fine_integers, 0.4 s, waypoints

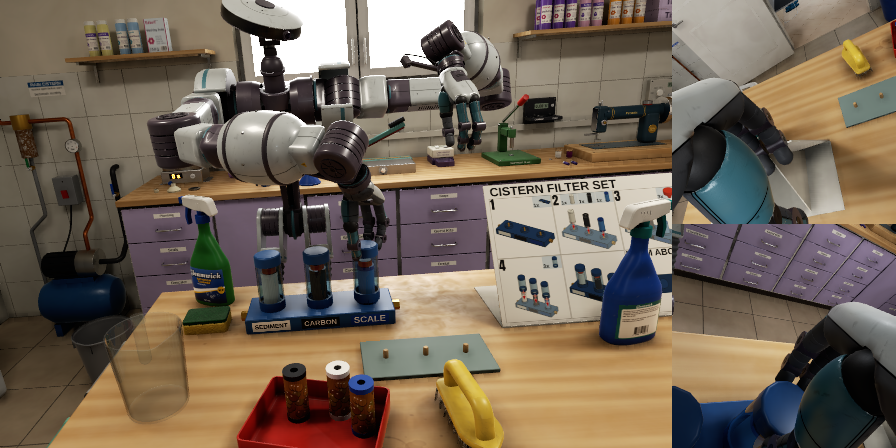R 665 219 165, 0 -2 -100, -85 52 -1, 49, tips 19 22 153, 30 92 154, 5 91 154. L 506 459 351, 0 -1 -100, -96 -27 0, 46, tips 21 -25 153, 30 -91 155, 6 -91 155. Base. Camera 1613 166 522, -95 0 -31, 2 100 -7
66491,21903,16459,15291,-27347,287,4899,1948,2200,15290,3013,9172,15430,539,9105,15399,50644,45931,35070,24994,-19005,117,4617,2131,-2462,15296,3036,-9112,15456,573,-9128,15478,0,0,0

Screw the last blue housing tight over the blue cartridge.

66209,21778,16365,3755,-31160,69,3445,2429,4600,14790,2985,7616,15134,587,8379,15212,50590,45949,35155,24938,-18941,117,4634,2142,-2432,15295,3032,-9077,15453,574,-9122,15482,5,-15,-6
